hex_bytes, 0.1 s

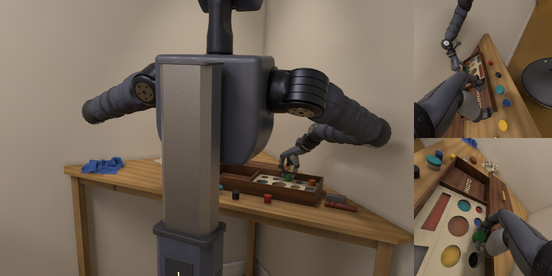R 340 496 1415, -1 100 0, -72 -1 69, 19, tips 15 27 124, 24 62 125, 6 61 125, -10 43 56, -22 42 51. L -21 357 1363, 0 100 0, -96 0 27, 46, tips 15 -16 124, 23 -77 126, 6 -77 125, -10 -40 66, -21 -39 60. Base. Camera 550, 0 24 97, 100 -1 0

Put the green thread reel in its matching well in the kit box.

7FF800810800800800F4B800800800800800800800800800800800800800800800800800800800800800864800800800800800800800800800800800800800800800800800800
